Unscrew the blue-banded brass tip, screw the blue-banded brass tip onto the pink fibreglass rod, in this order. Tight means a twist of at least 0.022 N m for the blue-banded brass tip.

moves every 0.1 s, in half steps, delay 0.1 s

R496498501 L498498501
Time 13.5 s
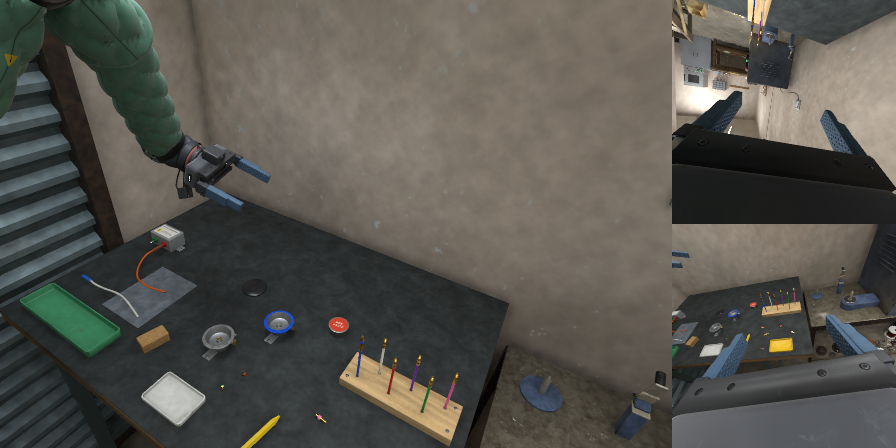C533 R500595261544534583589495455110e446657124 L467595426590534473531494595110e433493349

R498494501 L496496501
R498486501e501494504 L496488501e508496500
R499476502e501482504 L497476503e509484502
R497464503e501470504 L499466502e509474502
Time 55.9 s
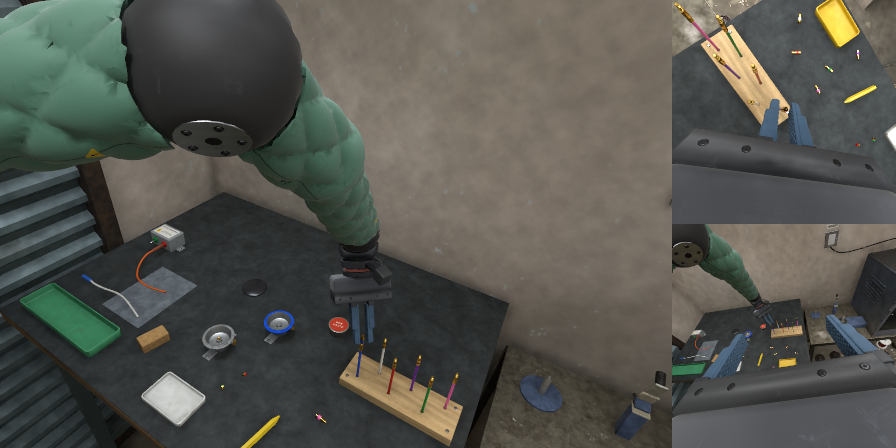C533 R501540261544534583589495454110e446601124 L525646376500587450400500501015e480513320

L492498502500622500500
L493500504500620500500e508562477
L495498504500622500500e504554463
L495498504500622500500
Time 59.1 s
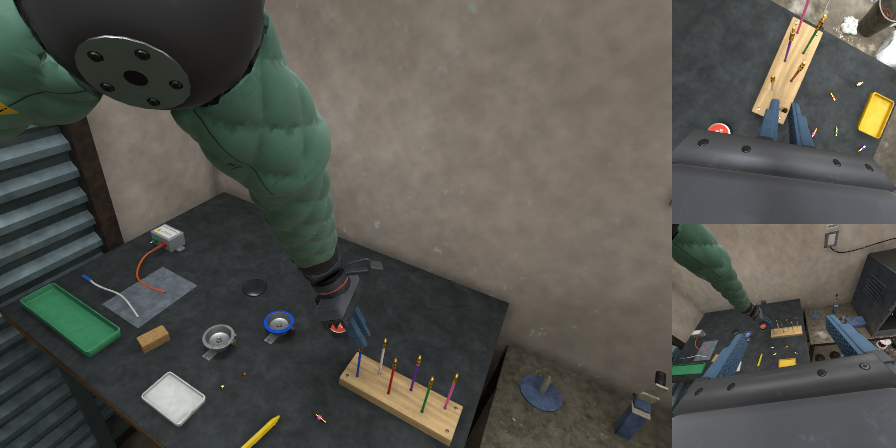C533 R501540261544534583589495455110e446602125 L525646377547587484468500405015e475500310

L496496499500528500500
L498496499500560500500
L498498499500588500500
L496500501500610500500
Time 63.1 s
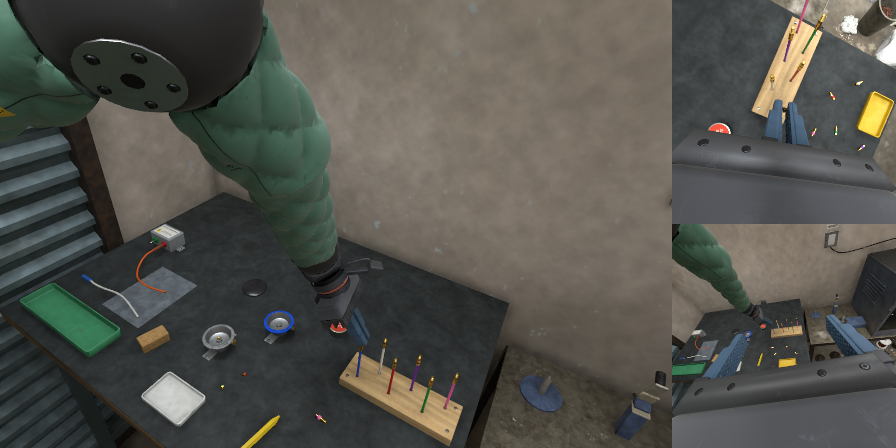C533 R501540261544534583589495455110e446601125 L525646377547587484467500405007e475500310

hold
hold
L498498501
hold
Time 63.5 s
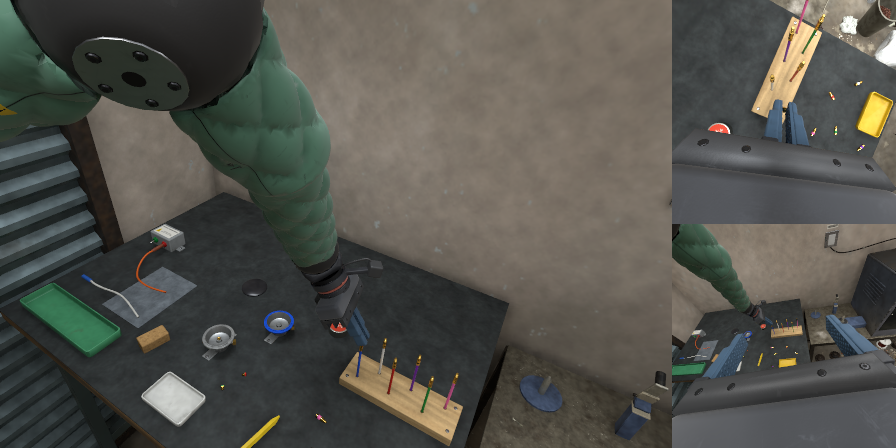C533 R501540261544534583589495454110e446601124 L525646377547587484468500405007e475500310

L496496501500500500510
L496496501500500500508
hold
hold
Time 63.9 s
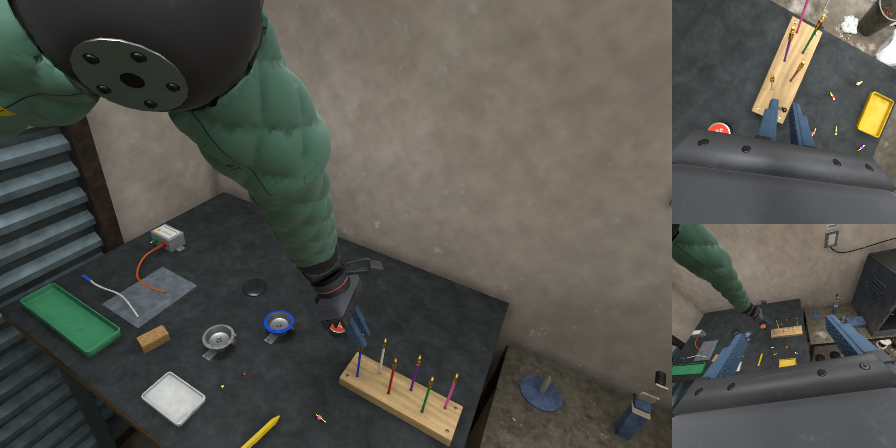C533 R501540261544534583589495455110e446601124 L525646376547587484468500405017e475500309

hold
L499500502498520501500
L498500501498552501500
L498500501500584500500
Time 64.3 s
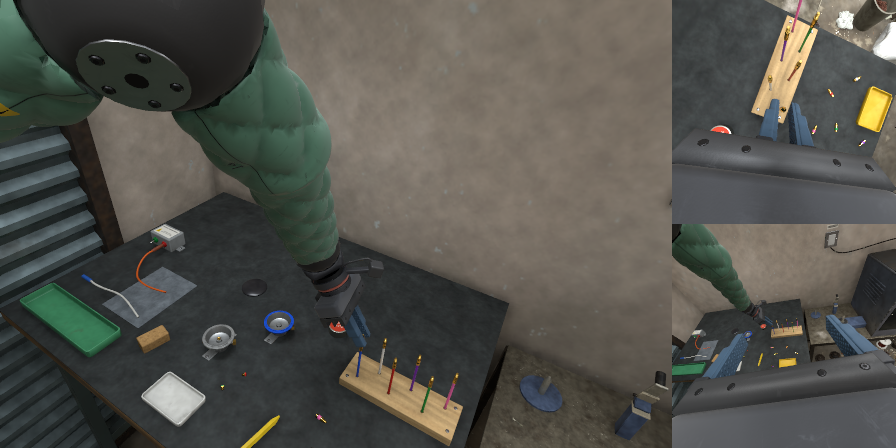C533 R500540261544534583589495455110e446601125 L525646376544587476452500412015e476501312

L496500501499606498500e520548550
L496498501499616498500
L494498500500622500500
L494496500500620500500e518566520
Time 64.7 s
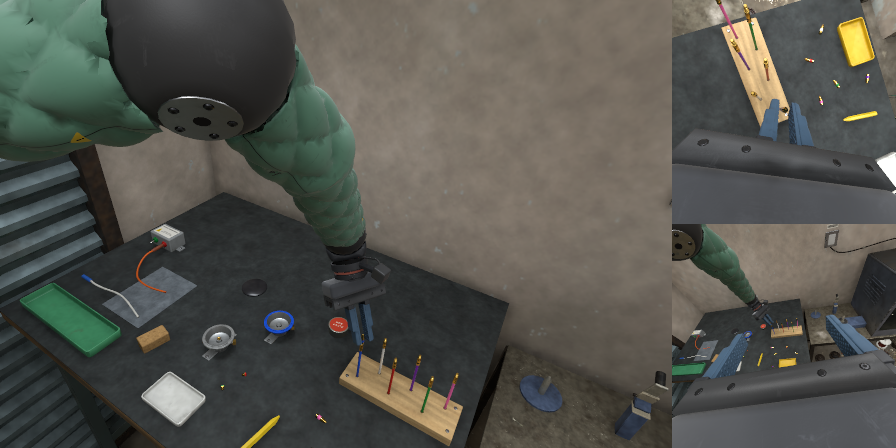C533 R501540261544534583589495454110e446601124 L525646376513587452403501475015e480510320

L492496500500620500500
L492498502500624500500
L494498502501620502500e509562479
L495498504500624500500
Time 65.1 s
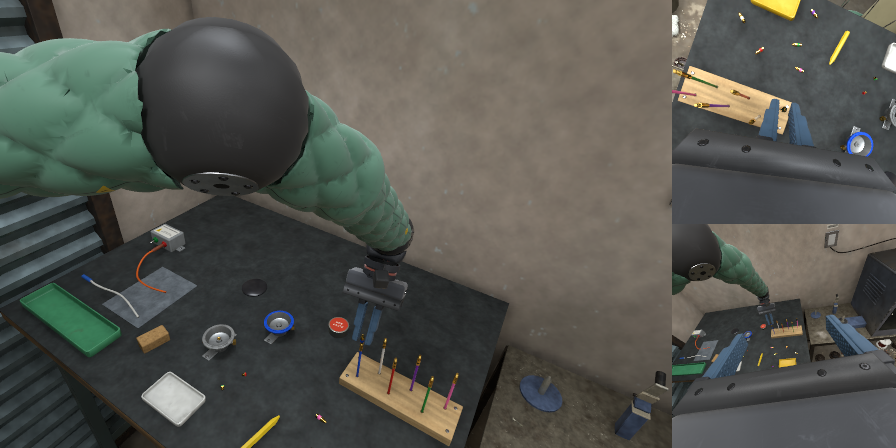C533 R501540261544534583589495454110e446601124 L524646376471587460419500559015e481520317

L495498505500624500500
L497498503500620500500e495540437
L497498503500614500500e492512448
L497498503500598500500e492486471
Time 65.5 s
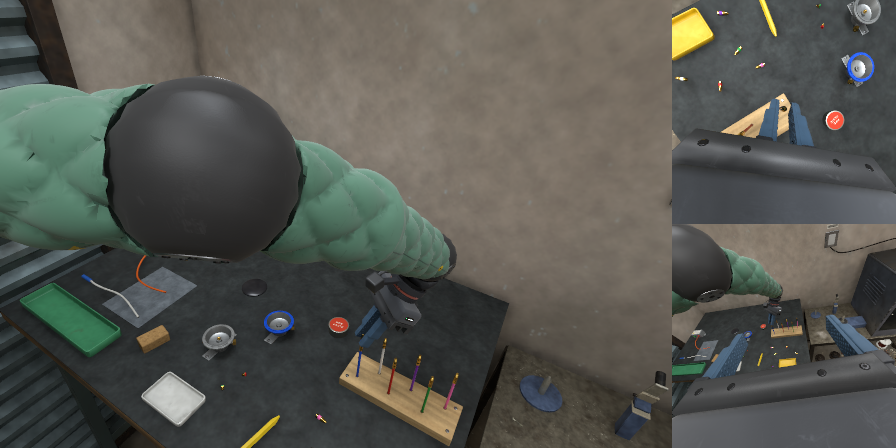C533 R501540261544534583589495455110e446601124 L524646377450587496493500600015e480523304

L497498505500578500485e493472491
L499498504501550498500
L499498504499522498500
hold
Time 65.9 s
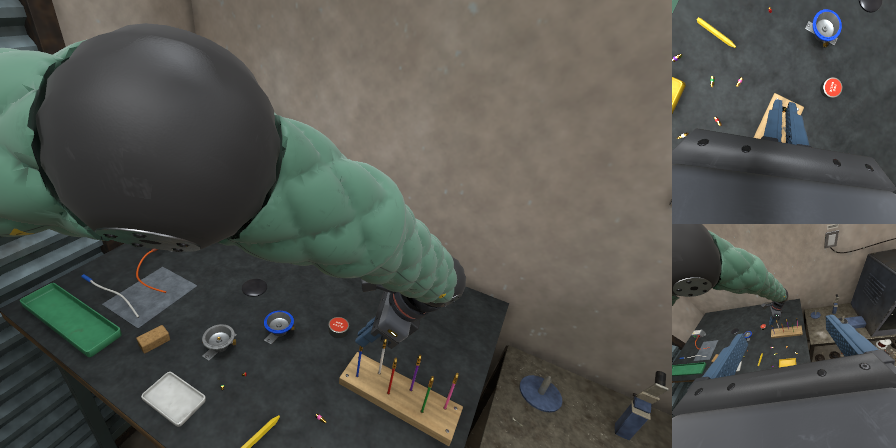C533 R500540261544534583589495454110e446601125 L524646377453587516533500594007e478517301

L499498502500498500500
L498498501502478499500
L498498501500446500500e515522552
L498498499499414498500
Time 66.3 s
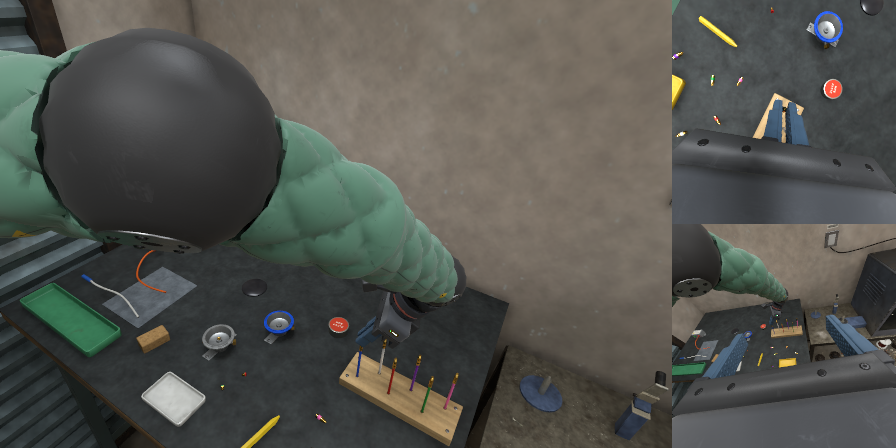C533 R501540261544534583589495455110e446601125 L524646377450586508516500599007e479518305

L498498501499392498500
L498498499502380499500e513510584
L500498500502378501500
L500498500502376501500
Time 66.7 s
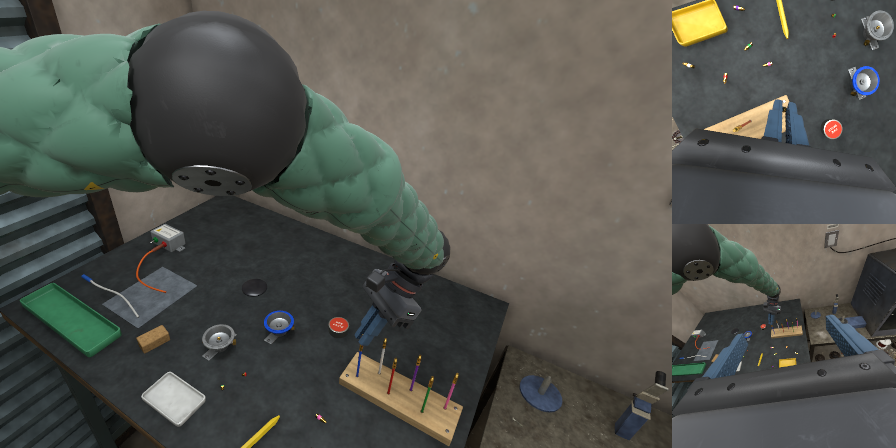C533 R500540261544534583589495454110e446602124 L524646376461587469439501579007e481515321

L500498500501378502500e500482550
L502498499501376502500
L502498499501376502500e494468523
L502498501501374502500
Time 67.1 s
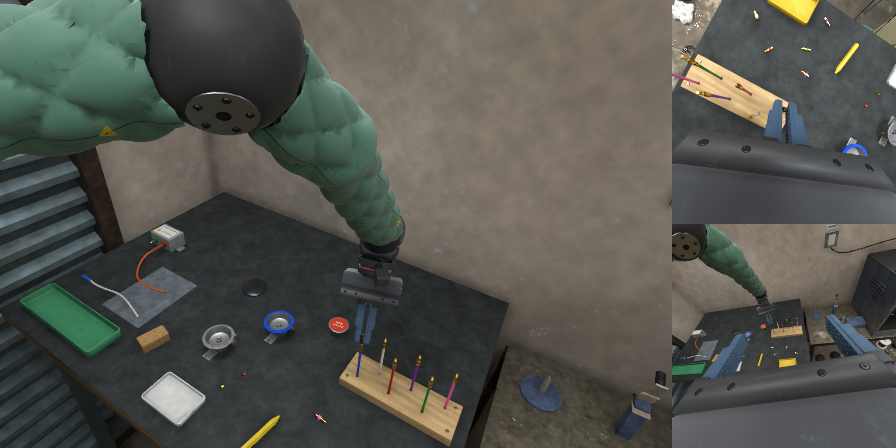C533 R500540261544534583589495455110e445601124 L524646376499587450400501503007e479507328

L502498501499376502500
L501498502499382502500e492482463
L501498502498386501500e492494436
L501498502498400501500e495510424
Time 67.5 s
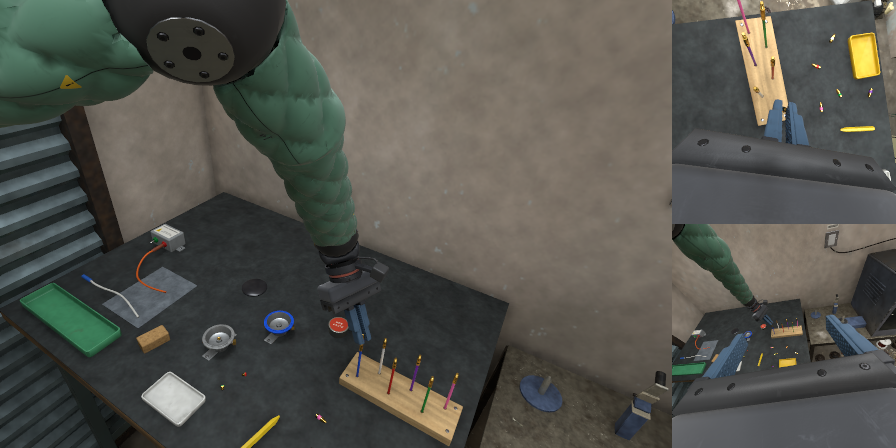C533 R500540261544534583589495455110e446602124 L525646376538587468433502426007e477499320

L499498502496420501510e496516428
L499498502496448501508
L497500503498476501500
hold
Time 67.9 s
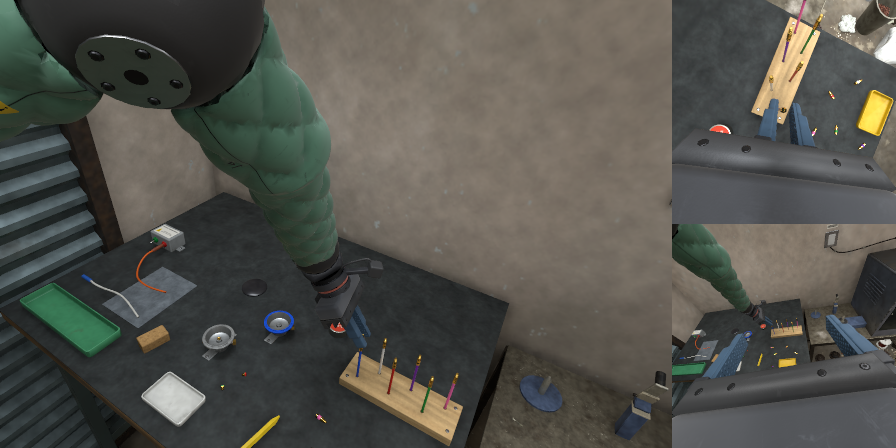C533 R501540261544534583589495455110e446601125 L525646377548586484468500405017e475500310

hold
L498496501498522501500
L497496497500554500500
L498498499500584500500
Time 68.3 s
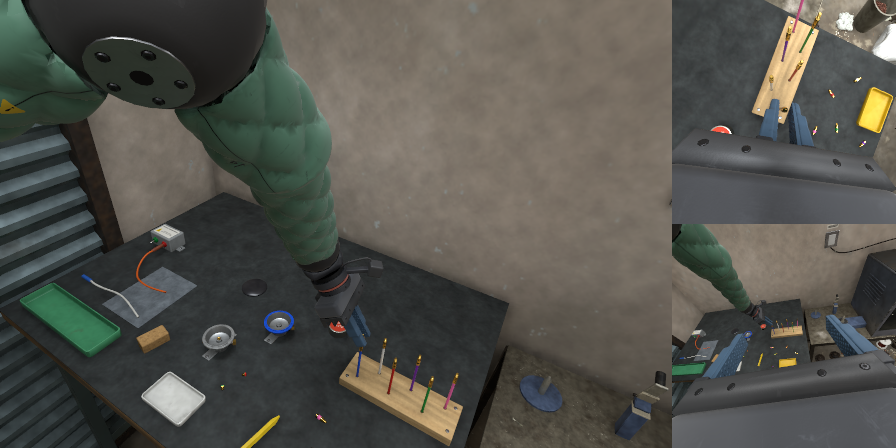C533 R500540261544534583589495454110e446601124 L525646376544586476453500412015e476501312

L496500501500608500500
L496498501500616500500e521556544
L494498500500620500500
L492496500500620500500
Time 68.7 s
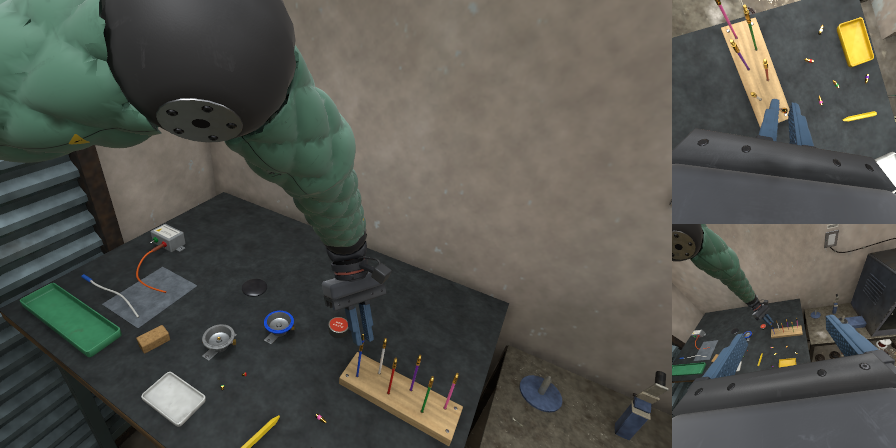C533 R501540261544534583589495454110e446601124 L525646376513587452404500474015e480510320

L492496500500624500500e514564506
L494498500500622500500e512562497
L495498504500620500500
L495500504500622500500
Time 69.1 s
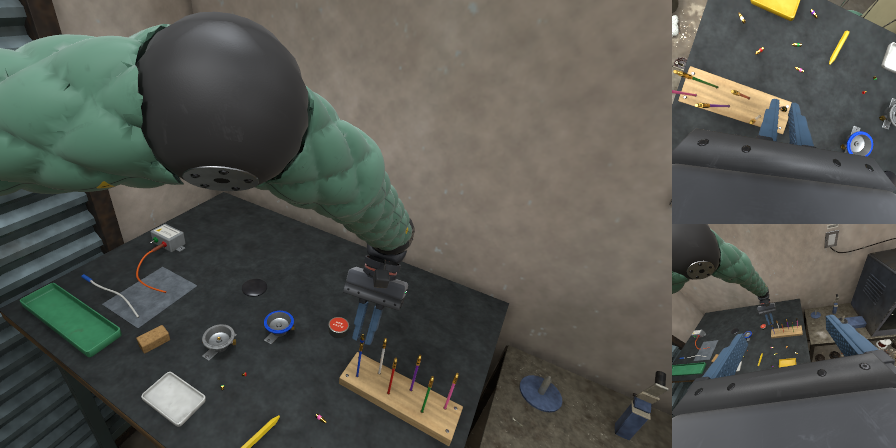C533 R501540261544534583589495454110e446602124 L524646376471587460419500559015e481519317

L495498505500624500500e501548452
L497498503500620500500
L497498503502614499500e494514448
L495498504502600499500e492492463
